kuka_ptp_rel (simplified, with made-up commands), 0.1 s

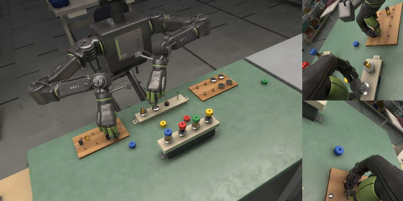R joints 74 64 -66 119 53 -94 75, 478 -315 25, -1 0 -100, 89 -45 -1, 17, tips 15 30 125, 24 62 126, 6 62 125, -10 41 66, -22 39 60. L joints 101 14 -89 94 81 -59 34, 475 -103 83, 2 -2 -100, -62 78 -3, 24, tips 15 -27 124, 24 -66 125, 6 -65 125, -10 -43 56, -22 -42 51. Torso joints 278. Base. Camera 1113 -468 743, -65 35 -67, 55 83 -10

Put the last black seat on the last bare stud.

R: GRIP(0.9)
R: SET_thumb({thumb_x 0.0, thumb_y 6.8, thumb_z -2.8})
R: SET_index({index_x -0.8, index_y -3.8, index_z -1.8})
R: SET_middle({middle_x -0.2, middle_y -2.7, middle_z -1.8})
R: SET_ring({ring_x 0.0, ring_y 0.0, ring_z -1.4})
R: SET_little({little_x 0.7, little_y -0.1, little_z -1.6})
L: PTP_REL {A1 -0.21, A2 -0.01, A3 -0.12, A4 0.02, A5 -0.24, A6 0.15, A7 0.07}
L: GRIP(9.4)
